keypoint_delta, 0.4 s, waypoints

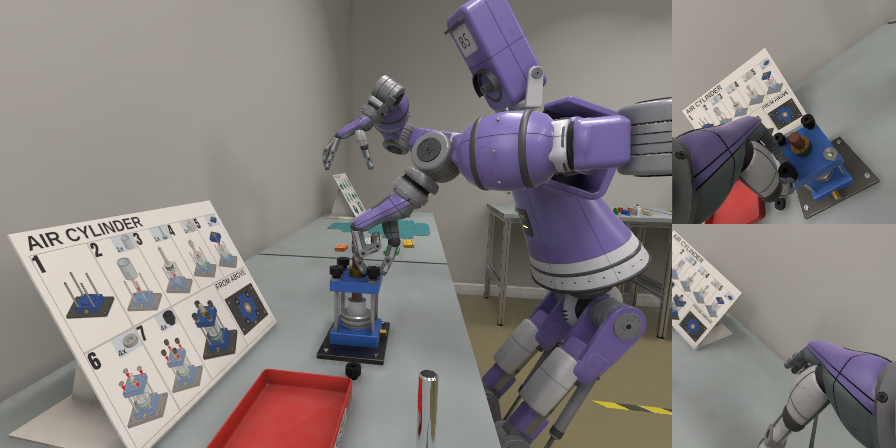R 35 12 1105, 0 100 0, -100 0 2, 96, tips 15 -12 123, 21 106 124, 4 106 125, -13 107 122. L 68 190 699, 1 100 0, 99 -1 -15, 10, tips 14 -29 124, 16 -63 125, 7 -45 63, -10 -43 56. Base. Camera 350, 0 16 99, 100 0 0

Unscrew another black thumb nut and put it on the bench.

R500500500 L500500501486500516514500483t504491497i501510497m500500500r500499500 B500500500
